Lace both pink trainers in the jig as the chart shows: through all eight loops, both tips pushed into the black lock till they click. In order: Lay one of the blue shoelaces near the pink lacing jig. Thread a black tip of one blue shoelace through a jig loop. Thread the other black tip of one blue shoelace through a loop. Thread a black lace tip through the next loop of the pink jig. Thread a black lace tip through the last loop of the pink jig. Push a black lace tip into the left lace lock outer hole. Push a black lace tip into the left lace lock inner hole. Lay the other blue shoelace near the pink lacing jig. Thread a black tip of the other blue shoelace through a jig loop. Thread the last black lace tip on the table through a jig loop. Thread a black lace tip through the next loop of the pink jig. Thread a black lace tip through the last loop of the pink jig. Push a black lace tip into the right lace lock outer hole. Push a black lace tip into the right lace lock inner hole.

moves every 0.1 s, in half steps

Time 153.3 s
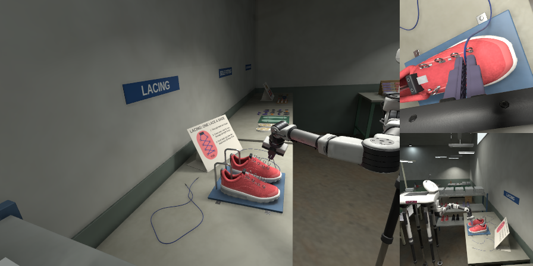C519 R586627498501585553581530450004e630576388

hold
hold
hold
R502500500
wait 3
R502512502
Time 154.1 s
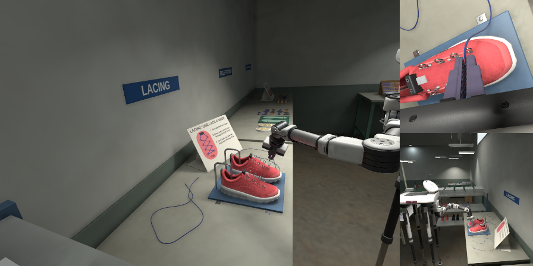C519 R586627498501585553581530451004e630576388

R503526506502500502500
R503534508
R501534504
R498526500
R496516499
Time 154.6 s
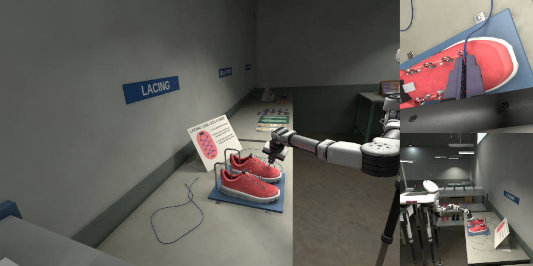C519 R586635499500584554581531451004e630580388

R498506498
R500502498
hold
hold
R495500497
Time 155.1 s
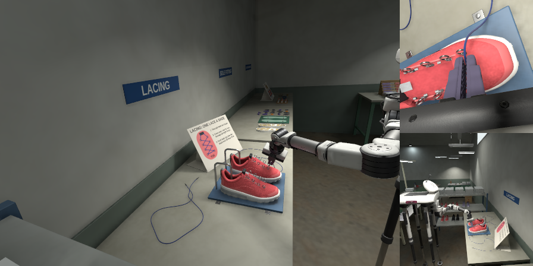C519 R586635499500584554581531451004e630581388

R493500491
R490504487
R488508488
R488510488
R490508489
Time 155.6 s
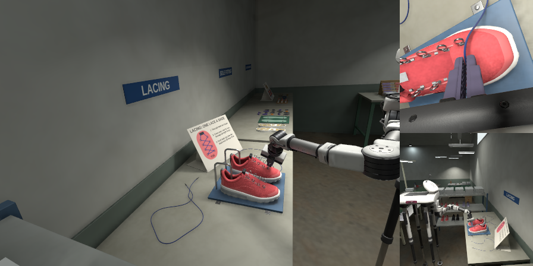C519 R583637495500584554581531451004e631582387

hold
R500502498
hold
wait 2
R500500500500502498510
R500500500500502498508
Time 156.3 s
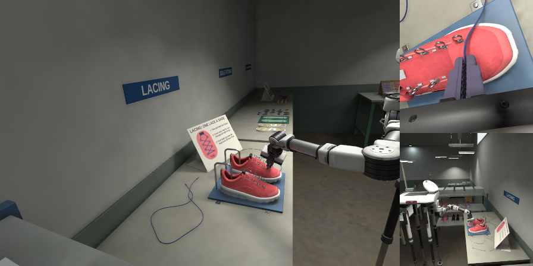C519 R583637495501584554581531450004e631582387

R500500502500500500500
hold
R500500500
hold
hold
R499492496
